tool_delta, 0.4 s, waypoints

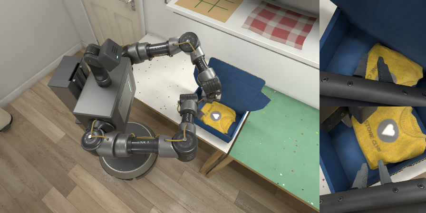R 227 983 527, 43 87 24, 66 -12 -74, 25. L 308 985 629, 13 96 26, 96 -6 -29, 24. Base. Camera 1060, -1 86 51, 100 1 0

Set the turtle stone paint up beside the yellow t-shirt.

R492507471501500497504 L491499475498499498504 B500500500
